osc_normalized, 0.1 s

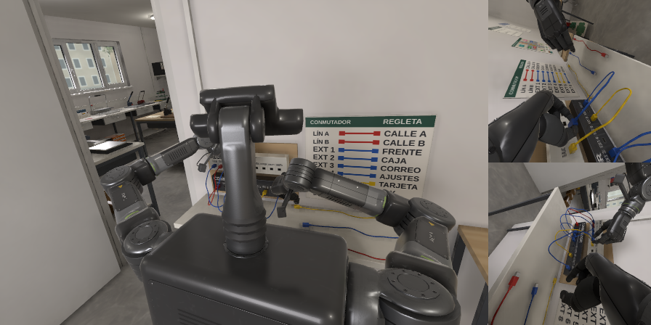R 462 41 1025, 60 -22 -77, 34 94 0, 9, tips 16 30 124, 16 63 125, 6 44 74, -10 41 66, -21 39 59. L 576 251 1061, 61 -1 -79, 0 100 -1, 2, tips 15 -35 124, 16 -60 126, 6 -45 63, -10 -43 56, -22 -42 51. Base. Camera -254 -143 1456, 84 40 -36, 40 -91 -10

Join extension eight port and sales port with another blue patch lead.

[0.000, 0.000, 0.000, 0.000, 0.000, 0.000, 0.83, 0.000, 0.000, 0.000, 0.000, 0.000, 0.000, 0.000, 0.000, 0.000, 0.000, 0.000, 0.000, 0.000, 0.000, 0.000, 0.056, -0.003, -0.019, 0.000, 0.000, 0.000, 1.00, 0.002, -0.012, -0.005, 0.003, 0.007, -0.001, 0.000, 0.000, 0.000, 0.000, 0.000, 0.000, 0.000, 0.000, 0.000, 0.000, 0.000, 0.000]
